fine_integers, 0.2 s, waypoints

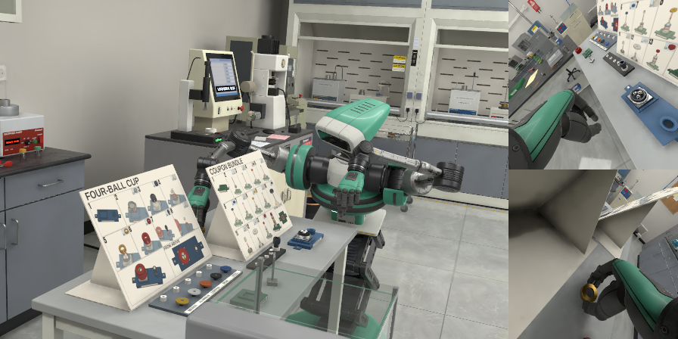R 727 -344 21, 0 0 -100, 99 17 0, 32, tips 15 21 125, 24 68 126, 7 68 126, -10 40 63, -21 39 57. L 593 106 123, 1 0 -100, -100 7 -1, 0, tips 15 -37 124, 16 -56 125, 6 -44 74, -10 -40 66, -21 -39 60. Base. Camera 2346 503 612, -91 -37 -20, -39 92 7
72688,-34400,2115,20264,23973,27,3174,1482,2141,12462,2367,6822,12624,656,6809,12566,-952,3997,6327,-2091,3942,5687,59265,10617,12251,-21420,22876,-15,0,1534,-3729,12443,1613,-5634,12538,649,-4355,7394,-973,-3980,6632,-2099,-3939,5996,0,0,0

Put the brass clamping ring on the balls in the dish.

71457,-35637,5818,20109,24107,24,1688,1566,3150,12292,2277,6195,12413,651,6551,12501,-956,4024,6094,-2046,3992,5493,59228,10623,12294,-21418,22874,-22,0,1506,-3699,12384,1611,-5645,12541,645,-4417,7432,-1024,-3998,6621,-2071,-3943,6007,8,9,1
